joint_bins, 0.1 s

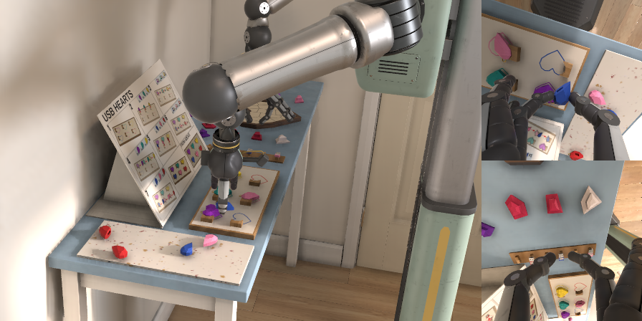R joints 86 67 -114 112 -61 -3 -47, 401 -330 892, -6 14 -99, -100 1 7, 18, tips 0 -19 144, 23 102 129, 0 18 146, -23 102 129. L joints 70 39 -100 118 -71 -25 87, 382 135 872, 2 -8 -100, -21 98 -8, 21, tips 0 20 145, 23 -78 145, 0 -19 146, -23 -78 145. Torso joints 838. Base. Camera 77 1500 1669, 17 -88 -44, -97 -22 5

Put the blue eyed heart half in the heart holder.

128 128 128 128 128 128 128 38 128 128 128 128 128 128 128 128 128 128 128 128 129 122 120 133 130 120 168 12 128 128 128 128 128 128 128 128 128 128 128 128 128 128 128 128
